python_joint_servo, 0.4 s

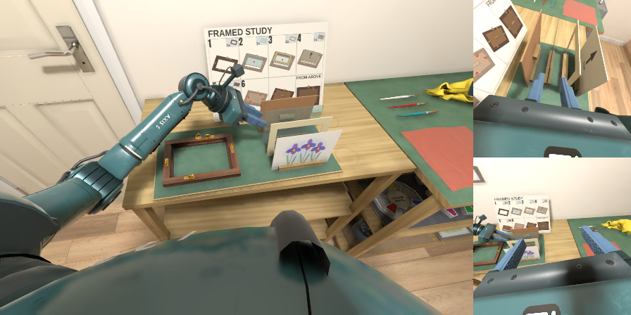R joints 15 55 24 143 -117 78 11, 422 -291 380, 91 27 -31, 34 -92 21, 110. L joints 40 23 -32 86 -106 65 -40, 573 57 122, 32 -76 -57, -92 -39 0, 30. Torso joints 395. Base. Head 13 51. Camera 103 17 517, 61 14 -78, 22 -97 0
right.servo_j([0.261, 0.955, 0.427, 2.500, -2.038, 1.354, 0.192])
right.gripper.move(0.110)
left.servo_j([0.695, 0.410, -0.565, 1.493, -1.858, 1.130, -0.703])
left.gripper.move(0.030)
torso.move(0.395)
base.move(0.000, 0.000, 0.000)
head.move(0.226, 0.888)

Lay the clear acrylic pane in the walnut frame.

left.servo_j([0.711, 0.351, -0.596, 1.405, -1.880, 1.089, -0.740])
